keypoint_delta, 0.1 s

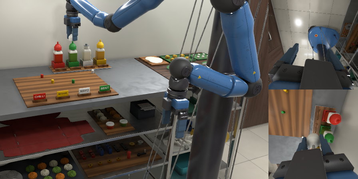R -324 461 1861, 0 100 0, -70 0 71, 42. L 177 559 1041, 0 100 0, -38 0 93, 94. Base. Camera 673, 3 38 93, 100 -7 0

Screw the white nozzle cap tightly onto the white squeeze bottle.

R526492555505500514494500486 B500500500
